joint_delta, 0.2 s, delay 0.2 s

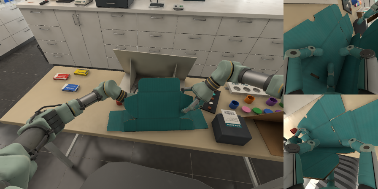R joints 88 25 -109 64 -69 76 -44, 567 -83 90, -19 52 -83, -71 -66 -25, 67, tips 0 -42 144, 35 21 144, -36 21 143. L joints 46 35 -55 76 -95 70 -86, 549 91 23, 8 -81 -58, 10 -57 81, 44, tips 0 30 133, 26 -15 133, -26 -15 133. Torso joints 423. Base. Camera 102 19 610, 68 16 -71, 23 -97 0

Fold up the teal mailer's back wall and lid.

R477527549522517519307499t500500501i500500500m501498501 L498492498475511512482510t500500500i507484503m500500500 B500500500
